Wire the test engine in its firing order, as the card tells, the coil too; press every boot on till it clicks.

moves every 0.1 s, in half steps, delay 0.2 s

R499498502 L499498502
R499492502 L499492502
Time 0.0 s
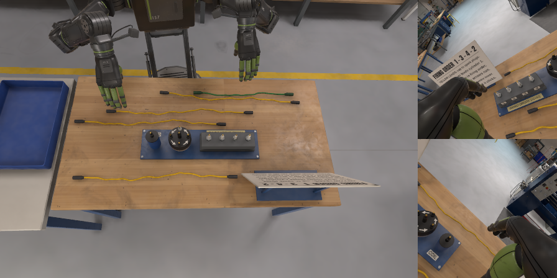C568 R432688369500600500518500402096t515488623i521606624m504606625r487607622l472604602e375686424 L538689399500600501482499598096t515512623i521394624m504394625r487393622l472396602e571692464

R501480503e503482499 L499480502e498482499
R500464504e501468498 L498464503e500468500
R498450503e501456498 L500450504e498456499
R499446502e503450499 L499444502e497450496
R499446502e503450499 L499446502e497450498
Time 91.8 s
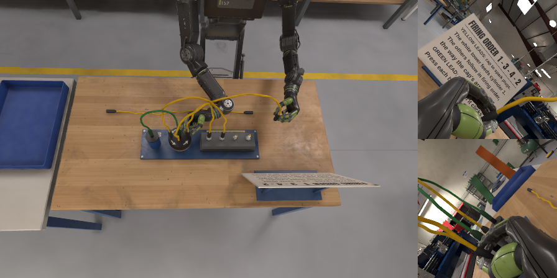C568 R490743353463499407407499537010t517534624i525559626m509560625r490543556l478542551e492730448 L586732370419500442442499581011t515469625i524444625m507442625r490457556l478459551e620751491

R500518504
R498520503
R495520504
R496520503
R496522500
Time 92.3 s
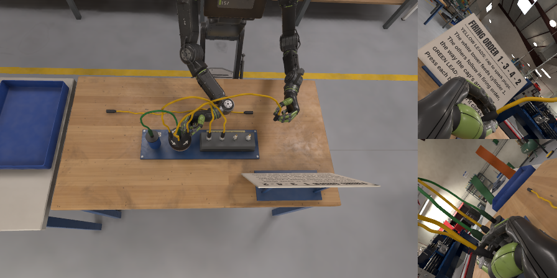C568 R490744353463499407407499537010t518535624i525560626m505560626r490543556l478542551e491730447 L586732370419500442442499581011t515469625i524444625m507442625r490457556l478459551e620750491

hold
R498520499
R501520498e505492496
Re501492494
R502520501 Lt504481494
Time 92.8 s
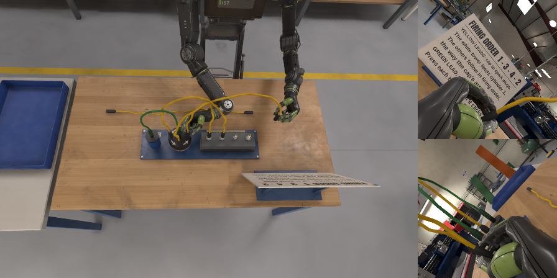C568 R490745353463499407407499537010t521535624i524561626m505560626r490543556l478542551e492729447 L587732371419500442442499581011t515469625i524444625m507442625r490457556l478459551e620750491

hold
R501520503
R498520503
hold
hold
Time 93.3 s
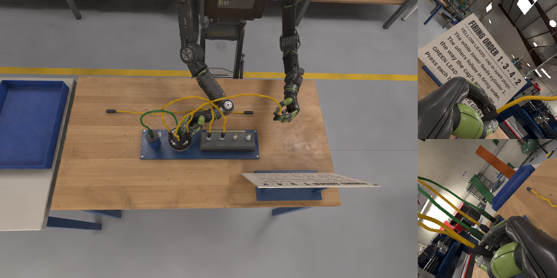C568 R490745353463498407407499537010t522535624i524561626m505561626r490543556l478542551e492729446 L586732371419500442442499581011t516469625i524444625m507442625r490457556l478459551e620751491

R499512502t498514495i498490497m501491496
R498504503t499500500i500499500m500499500
R498498503t500498500i500502500m499502500
R499492502t500496500i500504500m499504500
R498492503t498493500i500507499m500507499r500499502l500499501
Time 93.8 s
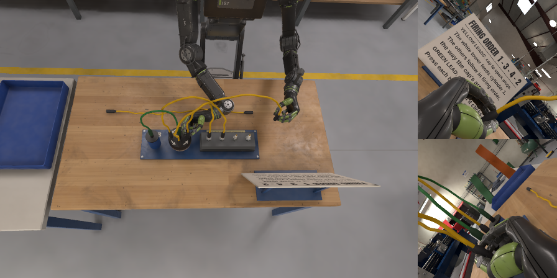C568 R490745353463500407407499537014t522534624i525563627m505562627r490543556l478542551e490729447 L586732370419501442442499581011t516469625i524444625m507442625r490457556l478459551e620751491

Rt496494501i499505499m501505499r500497503l501497503
Rt495497501i499502499m501502499r500498506l500499504
R498498503t496499500m501500499r500499504l500499503
Rt497500500i500499500l501499505
Ri500499500m501500500r500500502
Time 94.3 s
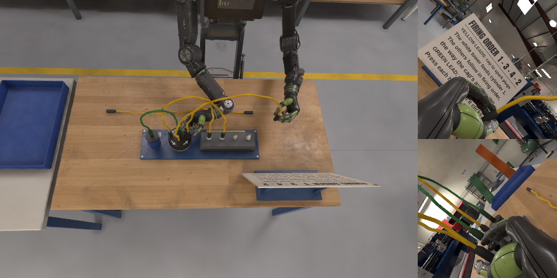C568 R491744353463501407407499537025t517527625i524568625m506567625r490540561l478540555e490729447 L587732370419500442442499581011t516469625i524444625m507442625r490457556l478459551e620751491

Rr500500502l501500504
Rm501500500r500500502l500500502
Rr500500502 Lt502480493
R496496503r500500502
hold
Rr500500501
